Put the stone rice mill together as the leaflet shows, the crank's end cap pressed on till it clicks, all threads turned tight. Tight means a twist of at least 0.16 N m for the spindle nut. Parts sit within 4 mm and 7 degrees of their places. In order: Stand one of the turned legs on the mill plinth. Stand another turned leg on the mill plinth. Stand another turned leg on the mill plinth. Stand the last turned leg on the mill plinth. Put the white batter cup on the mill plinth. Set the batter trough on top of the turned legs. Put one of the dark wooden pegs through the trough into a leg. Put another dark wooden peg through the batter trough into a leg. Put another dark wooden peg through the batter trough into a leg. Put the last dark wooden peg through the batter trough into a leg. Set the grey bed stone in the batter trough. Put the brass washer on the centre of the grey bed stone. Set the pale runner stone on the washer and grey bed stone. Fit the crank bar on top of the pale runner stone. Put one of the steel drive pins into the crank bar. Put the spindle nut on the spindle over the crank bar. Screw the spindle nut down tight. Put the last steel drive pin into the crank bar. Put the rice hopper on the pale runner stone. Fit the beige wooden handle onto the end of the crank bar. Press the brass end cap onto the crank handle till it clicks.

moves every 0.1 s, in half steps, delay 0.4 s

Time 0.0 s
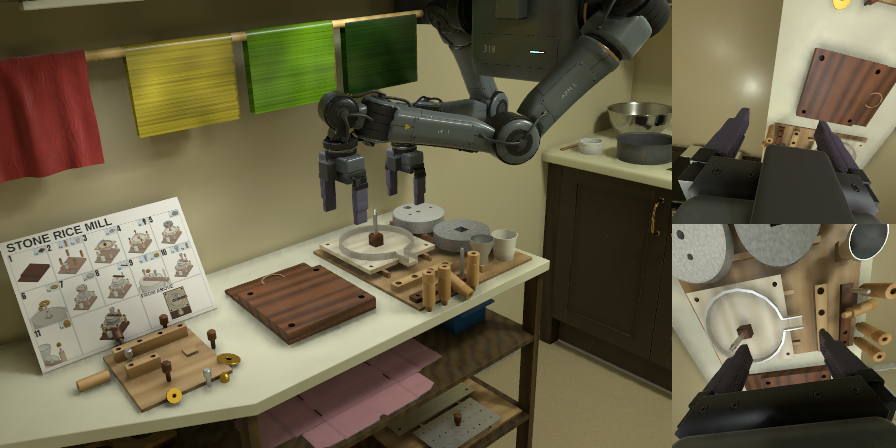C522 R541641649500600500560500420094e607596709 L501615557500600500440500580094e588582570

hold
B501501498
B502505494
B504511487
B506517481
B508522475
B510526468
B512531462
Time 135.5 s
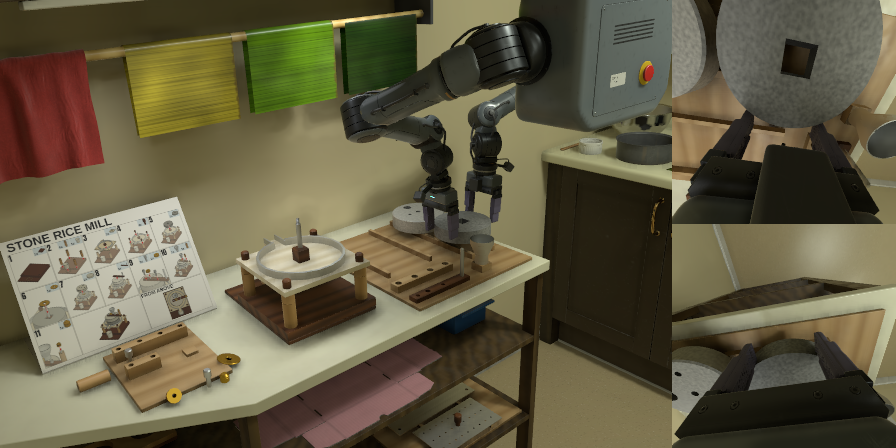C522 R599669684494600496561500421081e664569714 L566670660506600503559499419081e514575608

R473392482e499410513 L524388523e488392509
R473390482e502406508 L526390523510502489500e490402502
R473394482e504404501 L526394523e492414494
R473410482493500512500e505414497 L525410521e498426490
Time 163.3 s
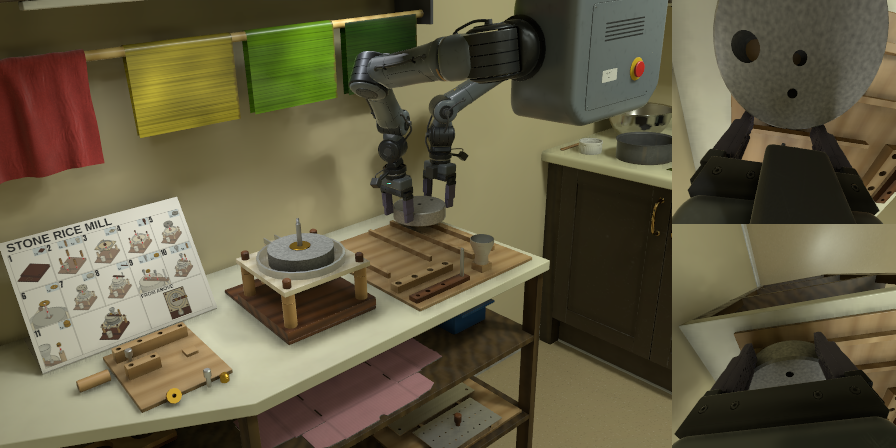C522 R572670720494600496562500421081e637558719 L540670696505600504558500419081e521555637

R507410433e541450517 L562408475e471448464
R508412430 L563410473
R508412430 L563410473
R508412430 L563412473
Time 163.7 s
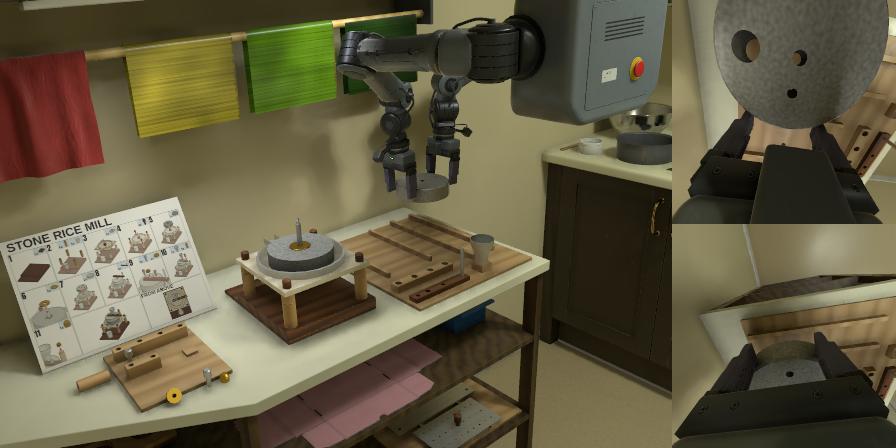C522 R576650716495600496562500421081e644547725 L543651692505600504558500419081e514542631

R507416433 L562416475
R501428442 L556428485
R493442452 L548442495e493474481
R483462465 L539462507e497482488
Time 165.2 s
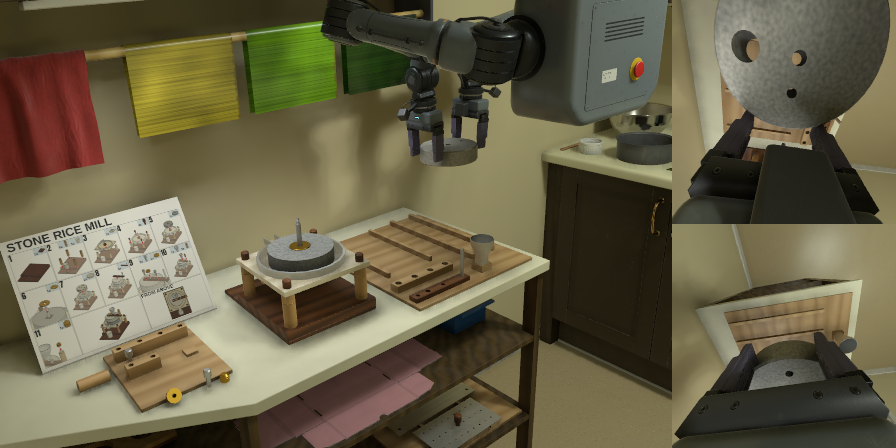C522 R591620696496600496562500421081e657530729 L558620671505600503559499419081e507523620

B494539500
B493545500
B492550501
B491555501
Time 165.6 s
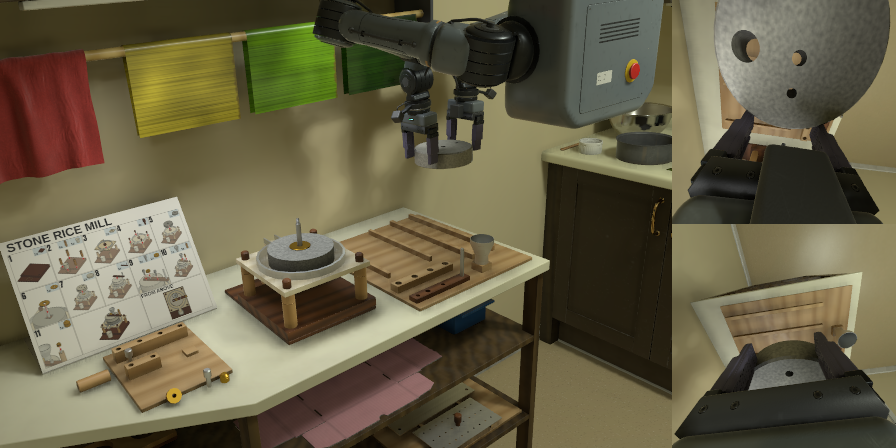C522 R585620690496600496562500421081e652530724 L552620665505600503559499419081e503523616

B491559501
B490563501
B489566501
B489568501
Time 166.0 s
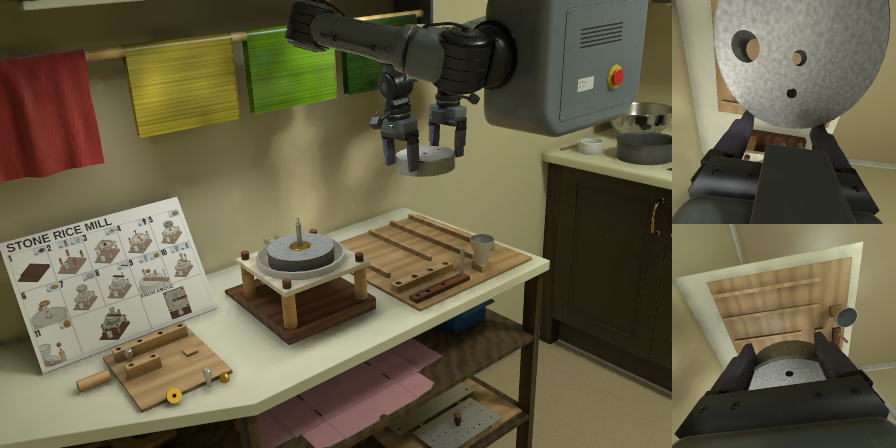C522 R570620675496600496562500421081e638530711 L537620650505600503559499419081e489523601

B490568501
B490567501
B489566501
B489565500
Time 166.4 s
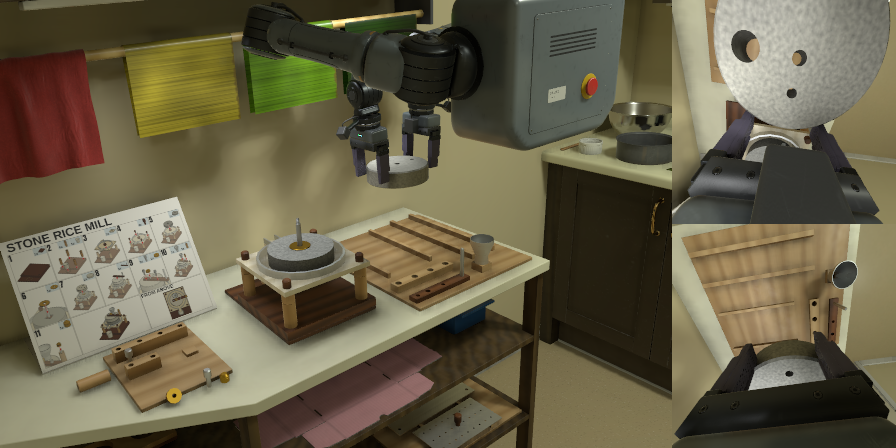C522 R549620654496600496562500422081e617530691 L516620629505600503559499419081e469523581

B490562500
B491557501
B492552501
B493547501
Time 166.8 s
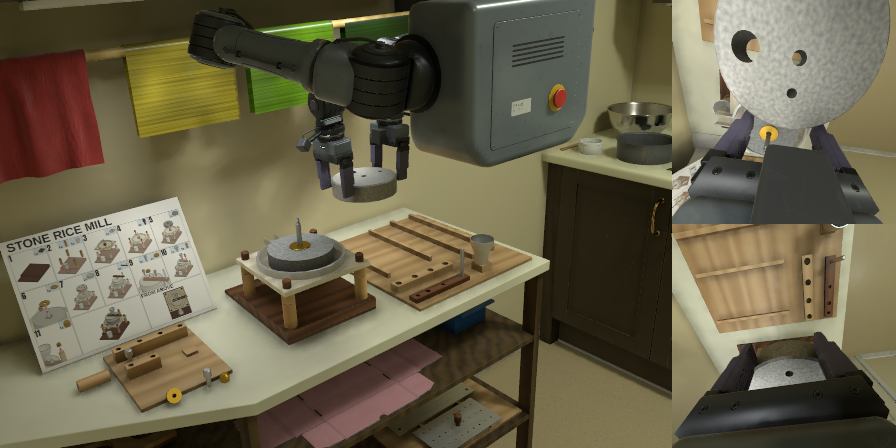C522 R527620633496600496562500422081e595530669 L494620608505600503559499419081e447523559

B494541501
B494534500
B495527500
B497520500
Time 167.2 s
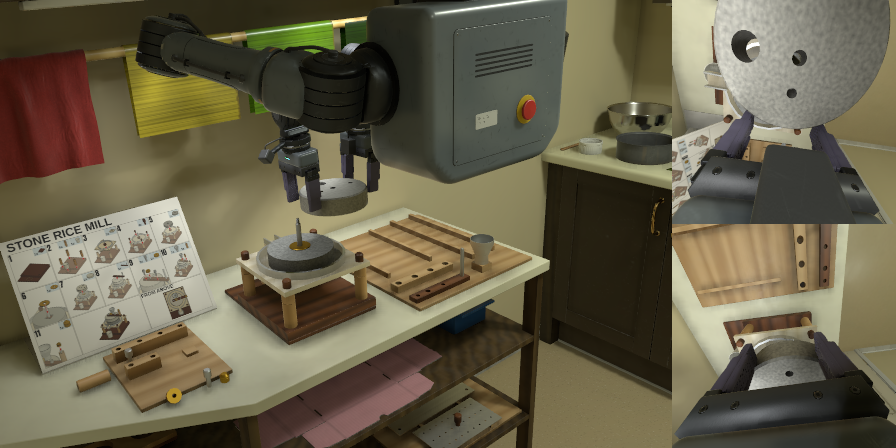C522 R509620614496600496562500422081e576530650 L476620590505600503559499420081e428523540

B499512500
hold
hold
hold
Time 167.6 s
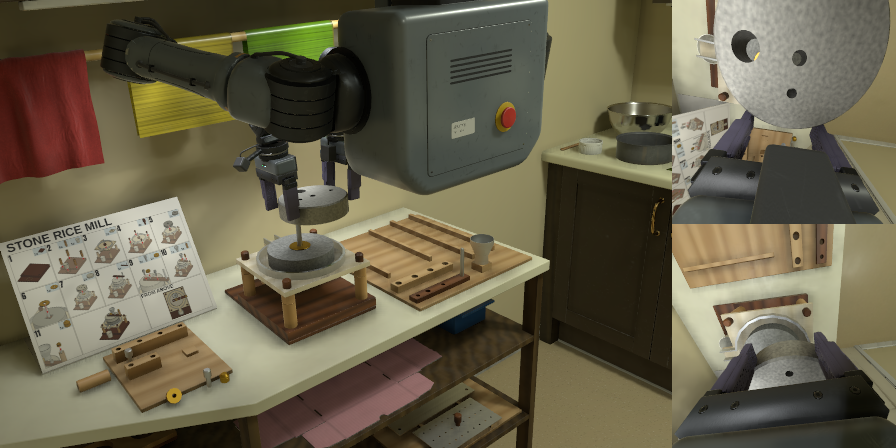C522 R499620604496600496563500422081e565530639 L466620579505600502559499420081e417523529

hold
hold
hold
R459490493e500490498 L515488536512500489500
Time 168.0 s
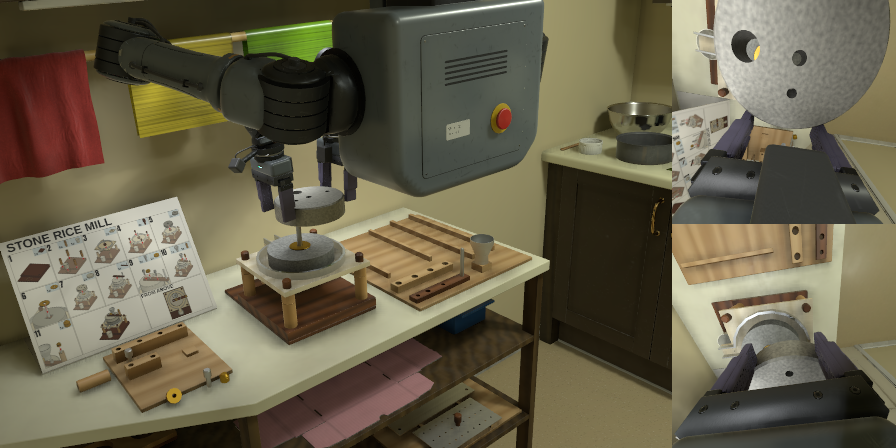C522 R497620603496600496562500422081e562530637 L465620578505600503559499420081e415523527

R448492504493500514500e493482496 L503490547
R439492512495500515500e491490496 L494492555514500490500
R440494514 L493494557515500492500
R445498509495500514500 L500498551
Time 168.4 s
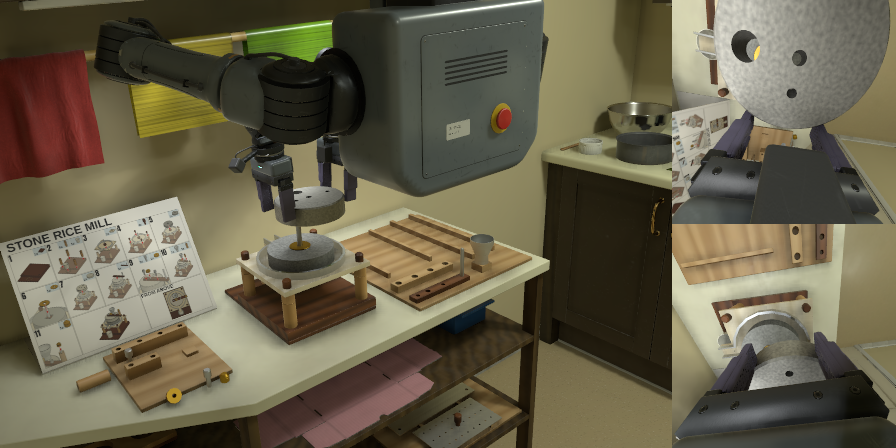C522 R497620603496600496563500422081e563530637 L464620578505600503559499420081e415523527

R453498501 L506496544
R461494491493500514500 L516492533
R468488485
L524486525
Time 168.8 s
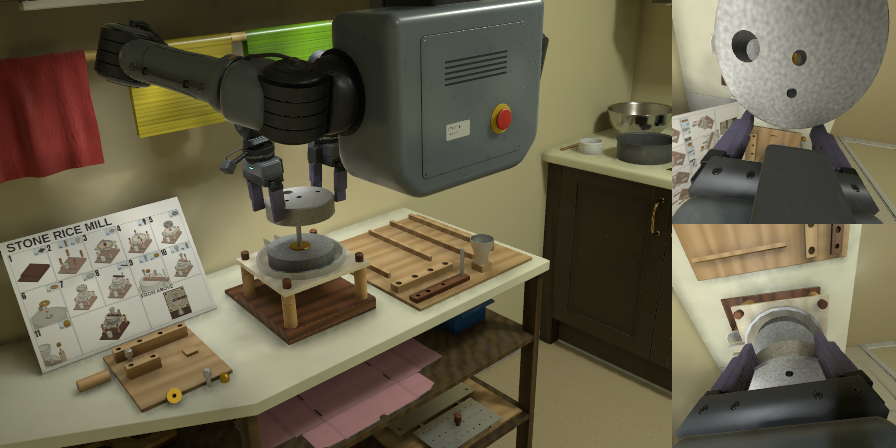C522 R491622610494600498563502422081e559527636 L458622585504600505559501420081e414524527

hold
hold
hold
hold
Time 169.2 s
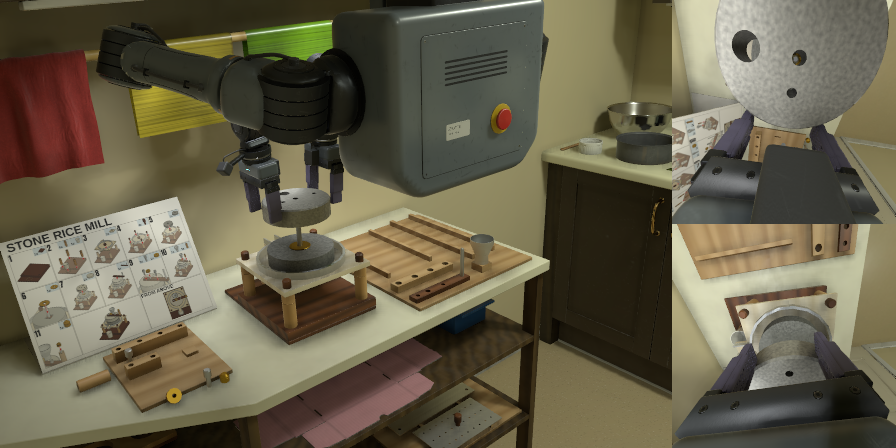C522 R489623612494600498562502422081e558529635 L456623587503600505559502419081e415525528

R471492482 L524492523
R471500482 L524500525
R471506482 L526508523
R471510480 L526510523
R471522480 L524520523
R471532482 L524530525
R471536482 L526536525
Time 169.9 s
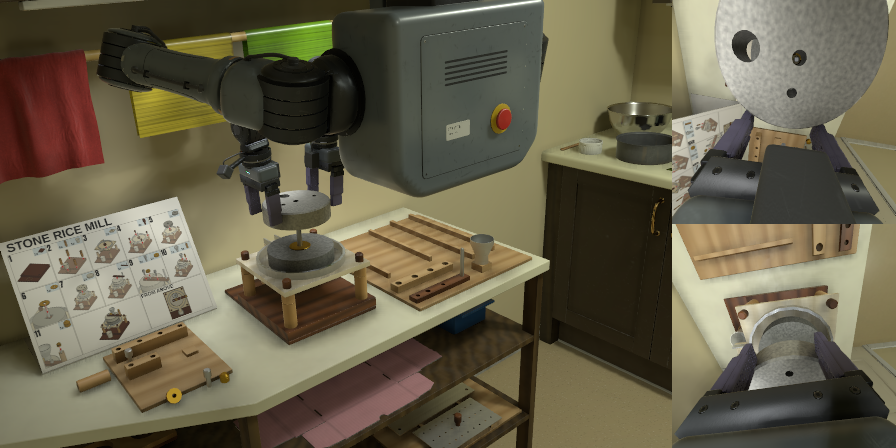C522 R489626612494600498562502422081e558530636 L456626587504600505559502419081e415527528

R471534482e496524499 L526534523
R471524480 L524524523e498518500
R471512482 L524512523
R469506483 L524504525
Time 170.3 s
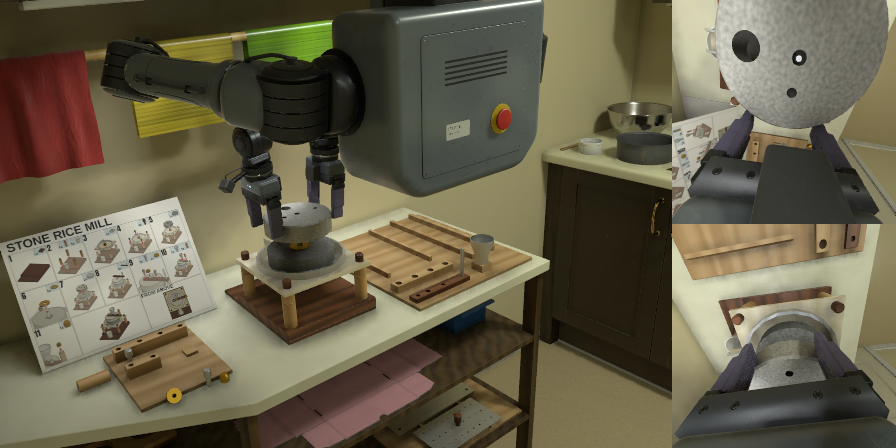C522 R489634612494600498562502422081e557535636 L456634587504600505559502419081e415532529

R471502482 L526502525
R471494482 L526494523
L526494523
hold
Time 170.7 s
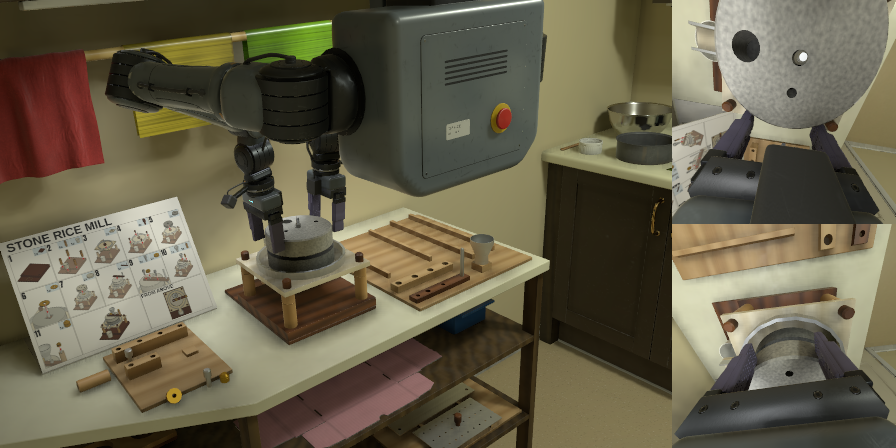C522 R489642612493600498562503422081e555539635 L456642587504600505559502420081e415536531

hold
R481494488495500512505 L516494515510500491510
R491494496 L506494509510500491505
R501494504 L496494501
R509494510 L488494495
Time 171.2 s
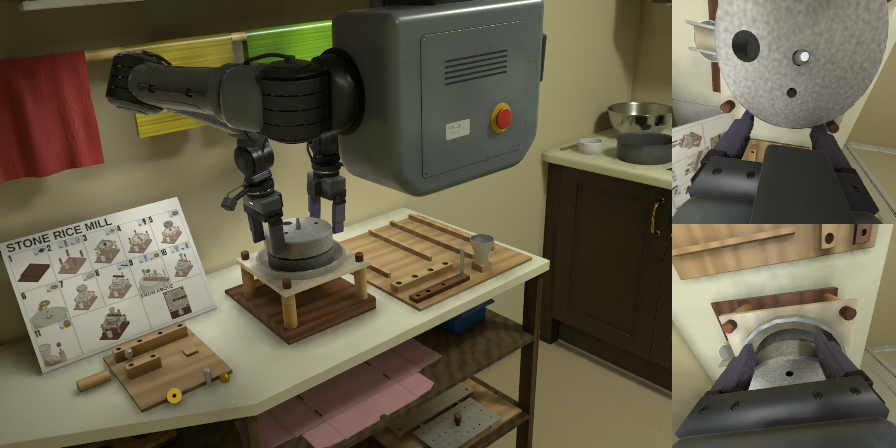C522 R489643612493600498562502422081e555540635 L456643587504600506559502420081e415537531

R510498508 L488498491
R505500503498500500500
hold
L498500500
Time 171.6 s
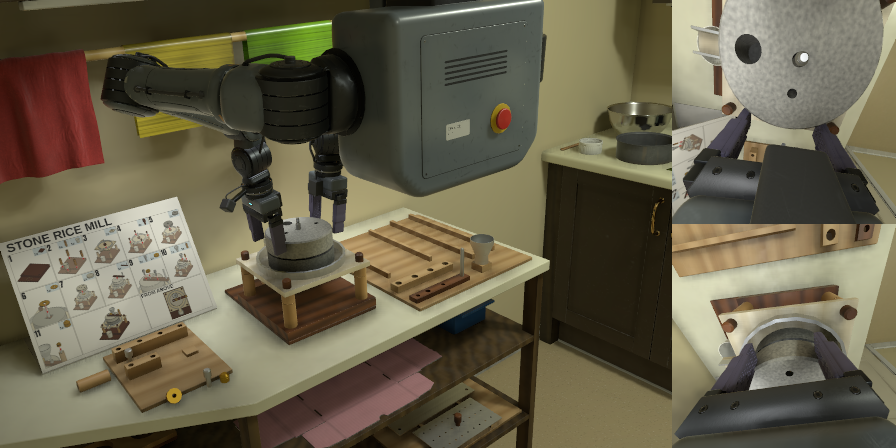C522 R489642612490599496563503422080e558540636 L456642587507599509559503419091e414538528

hold
hold
hold
R502474500 L500476500
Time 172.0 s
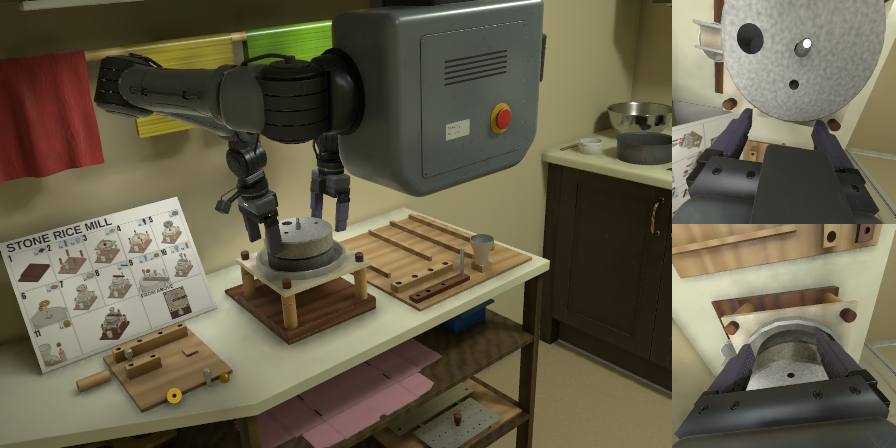C522 R490642613489599495563503422086e561540637 L454642586508599510559503420086e412538526

R506452499500500500464 L497452497
R527456500 L485438481497500503500e488456474
R553478498501500498500 L476436458495500503500e484452461
R577508496501502496500 L463448439495500503500e478462442
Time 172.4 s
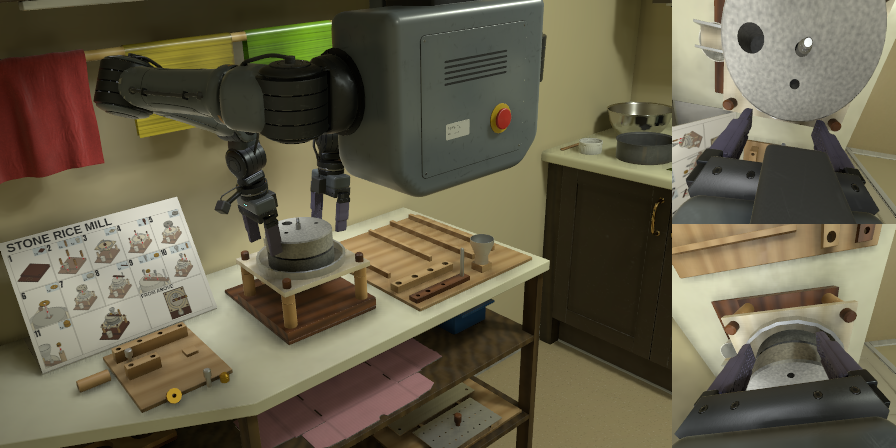C522 R490641613489599495562503422086e561540637 L454642586508599510559503420086e412538526

R591536493501502496500 L451464423493500504500e475470428
R595550494501502496500 L448474418491500504500
R594552496501502496500 L448480418491500506500
R594552496503502493500e558524503 L448488418493498506500
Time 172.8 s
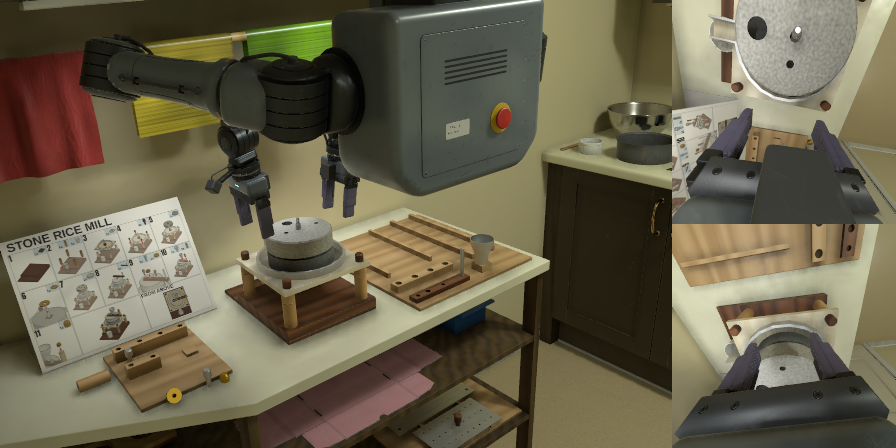C522 R498634613489599496562503422062e567535639 L450628580506599508559503420086e410529520

R593554494e557522497 L451498421493498506500
R593556494501500496500e563524495 L461512441495500503500
R594554496503502495500e564530491 L479520464
R590556497503502495500e575542486 L490514484
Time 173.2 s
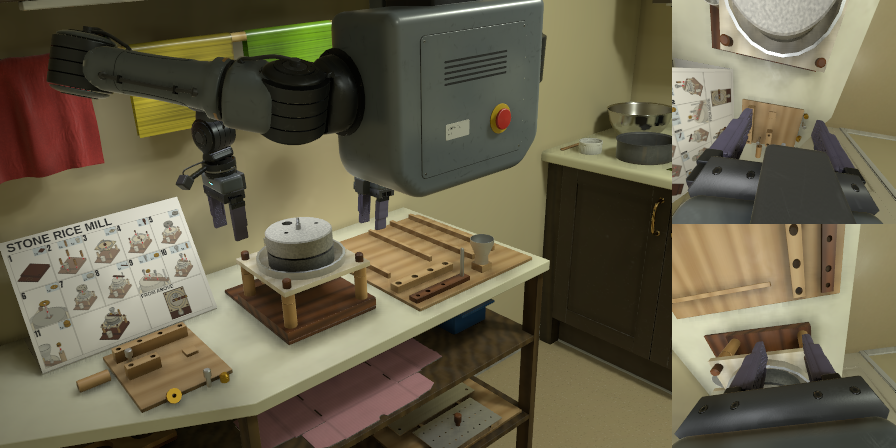C522 R519645612493600497561502421050e582540641 L438623562502600503560501420086e405525503

R589560495501502496500e579548479 L497506495
R585562496503502495500e572548475
R575564497503500495500e560542476
R553558498e533526484
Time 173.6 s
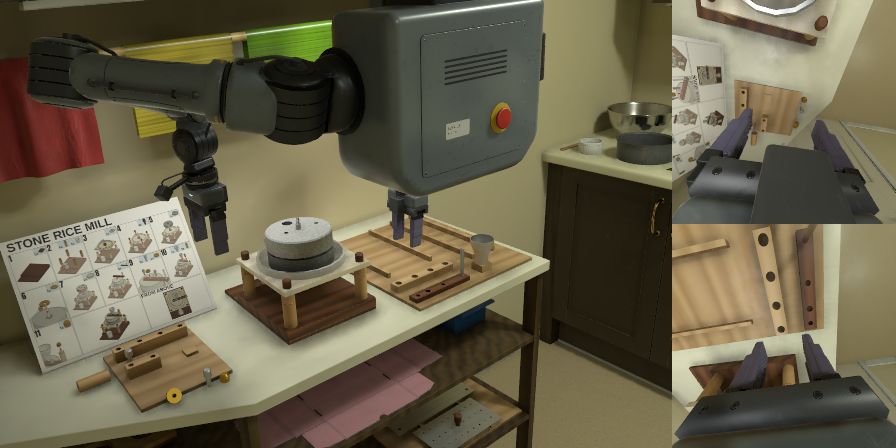C522 R540657611496600499560501420050e596546640 L431625550500600500560500420086e402526490

R531546501e514518490
R514524499
R504506499500502500500
hold
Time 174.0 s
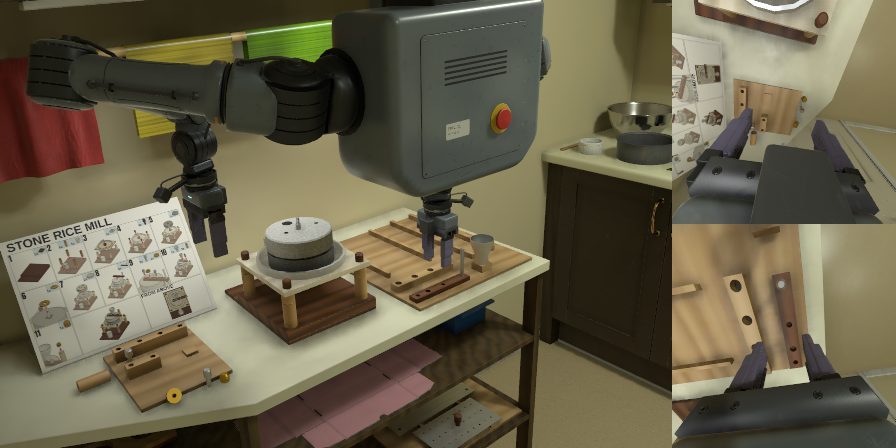C522 R558671610500600500560500420050e612556635 L431625550500600500560500420086e402526490

hold
hold
R498516499
R497534497500502500500e495524497
